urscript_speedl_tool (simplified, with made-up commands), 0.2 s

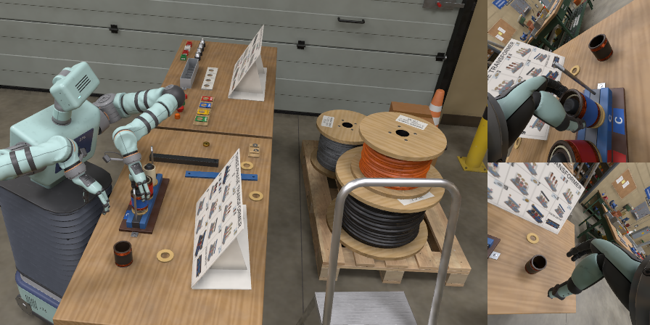R -396 1033 1198, 0 100 0, 87 0 -49, 68, tips 13 -1 105, 18 79 106, 3 80 105. L -305 1148 1403, 0 100 0, -65 0 76, 51, tips 13 -9 105, 17 -73 106, 3 -72 106. Base. Camera 2085, 3 58 82, 100 -6 0

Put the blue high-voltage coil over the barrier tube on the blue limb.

right: speedl(in_tool([0.000, 0.000, 0.000, 0.00, 0.00, 0.00]), a=5)
right: rq_move(41)
right: set_thumb([0.000, 0.000, 0.000])
right: set_index([0.000, 0.000, 0.000])
right: set_middle([0.000, 0.000, 0.000])
left: speedl(in_tool([0.002, 0.000, 0.048, 0.00, 0.00, 0.00]), a=5)
left: rq_move(139)
left: set_thumb([0.000, 0.000, 0.000])
left: set_index([0.000, 0.000, 0.000])
left: set_middle([0.000, 0.000, 0.000])
set_base([0.000, 0.000, 0.00])
